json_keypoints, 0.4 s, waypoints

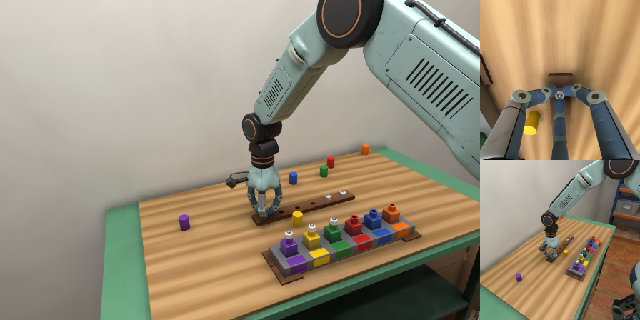R 540 134 889, 0 0 -100, 87 -49 0, 12, tips 0 -14 146, 12 7 146, -13 7 146. Base. Camera -115 401 1376, 87 -27 -42, -33 -94 -6
{"arm": {"points": [539.8, 133.6, 1008.9, 526.3, 141.8, 888.9, 554.1, 126.1, 889.0], "thumb": [0.0, -13.8, 146.2], "index": [11.7, 6.5, 146.4], "middle": [-12.7, 7.1, 146.1]}, "base": [0.0, 0.0, 0.000]}

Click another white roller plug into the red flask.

{"arm": {"points": [539.8, 133.7, 1015.6, 531.5, 138.9, 895.6, 548.9, 129.0, 895.7], "thumb": [0.0, -4.4, 141.9], "index": [-0.7, -0.3, 139.6], "middle": [-1.2, 0.9, 139.8]}, "base": [0.0, 0.2, 0.000]}
